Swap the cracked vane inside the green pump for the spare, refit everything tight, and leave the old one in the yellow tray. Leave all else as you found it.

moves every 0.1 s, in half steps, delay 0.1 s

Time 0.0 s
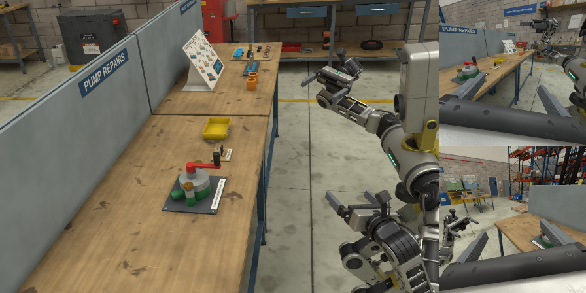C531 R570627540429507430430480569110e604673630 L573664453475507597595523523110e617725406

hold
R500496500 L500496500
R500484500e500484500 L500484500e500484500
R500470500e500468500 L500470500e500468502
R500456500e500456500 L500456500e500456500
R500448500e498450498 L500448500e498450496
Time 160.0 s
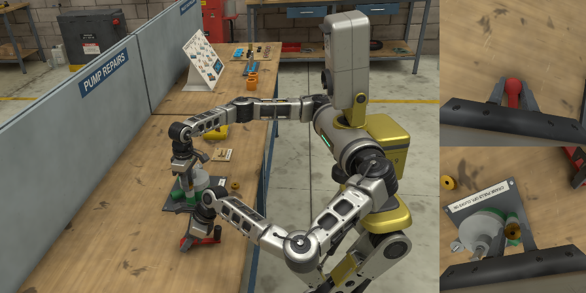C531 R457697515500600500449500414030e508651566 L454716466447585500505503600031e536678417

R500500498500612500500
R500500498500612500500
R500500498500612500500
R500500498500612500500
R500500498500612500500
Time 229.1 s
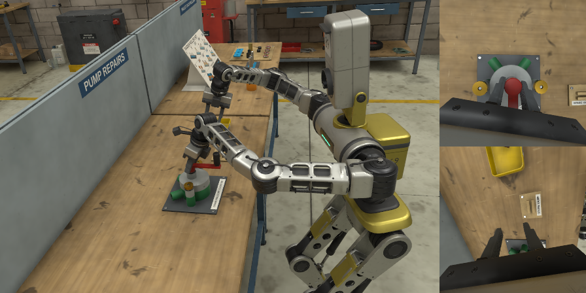C531 R478675596473596507595528486044e545650633 L457690534463592516540500591031e520657470

L502498500498500498500
L502494500
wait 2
L502496500500500500524
hold
L506488496
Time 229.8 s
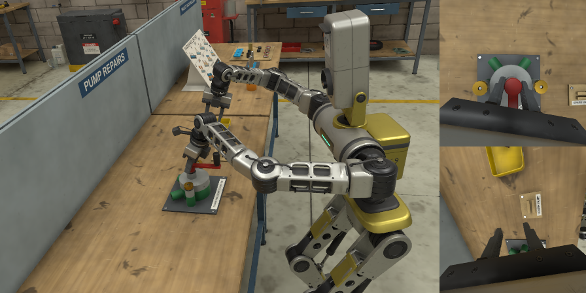C531 R478675596473596507595528486044e545650633 L458689534464592516541500591055e520656470

L513474493
L519454491
L525438488
L528428480
L528424468
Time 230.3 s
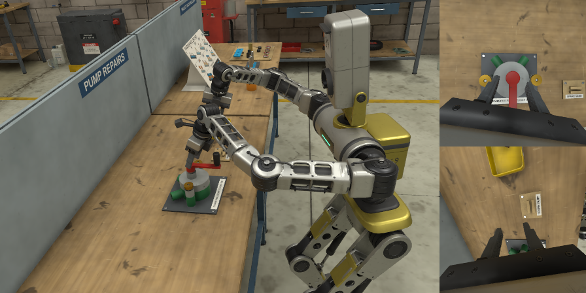C531 R478675596473596507595528486044e545650633 L462678532464592516541500591055e520650465

L520438443
L510460421
L501478410
L498486414
L497492426
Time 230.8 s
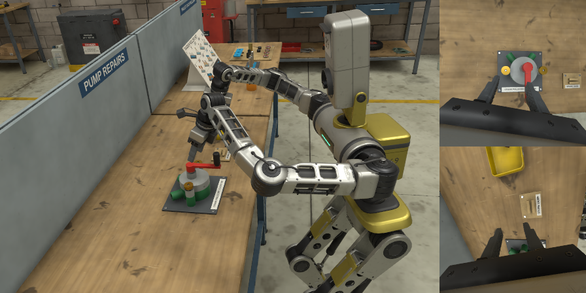C531 R478675596473596507595528486044e545650633 L466666516464592516540500591055e520647452

L496494440
L497498456
L498498470e503510482
L499500484
hold
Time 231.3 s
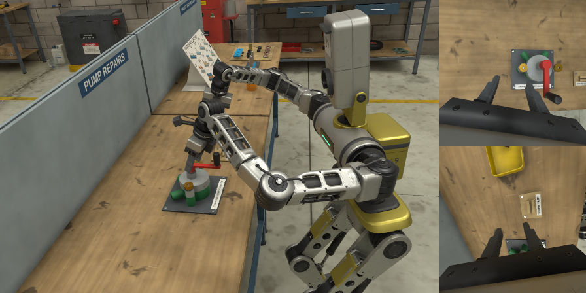C531 R478675596473596507595528486044e545650633 L465664501464592516541500591055e522649441

hold
hold
hold
hold
hold
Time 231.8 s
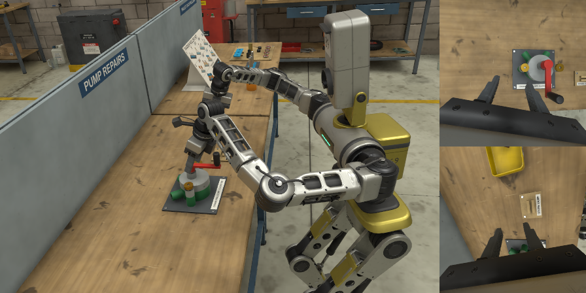C531 R478675596473596507595528486044e545650633 L465664500464592515540500591055e522649441

hold
hold
hold
hold
hold
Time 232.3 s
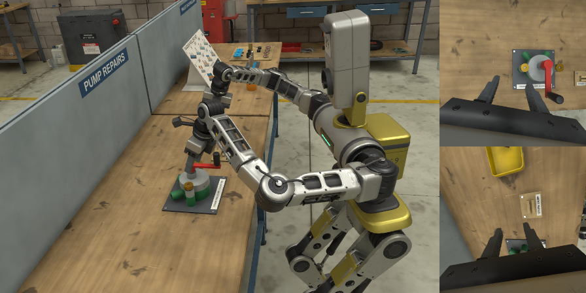C531 R478675596473596507595528486044e545650633 L465664500464592515540500591055e522649441

done
